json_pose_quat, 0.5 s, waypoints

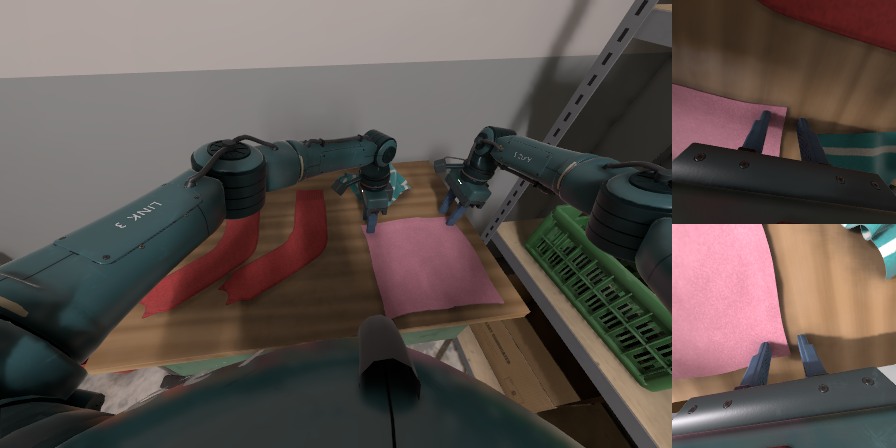R 621 -213 816, -7 16 -98, 97 25 -2, 38. L 565 -6 814, -5 -1 -100, 96 26 -5, 38. Base. Camera 107 12 1294, 67 10 -73, 15 -99 0
{"right": {"position": [0.621, -0.213, 0.816], "rotation": [0.077, -0.609, -0.788, -0.044], "gripper": 0.038}, "left": {"position": [0.565, -0.006, 0.814], "rotation": [0.014, -0.609, -0.793, 0.020], "gripper": 0.038}, "base": [0.000, 0.000, 0.000]}

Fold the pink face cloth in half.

{"right": {"position": [0.616, -0.214, 0.812], "rotation": [0.081, -0.604, -0.792, -0.044], "gripper": 0.001}, "left": {"position": [0.560, -0.008, 0.812], "rotation": [0.014, -0.607, -0.795, 0.019], "gripper": 0.002}}
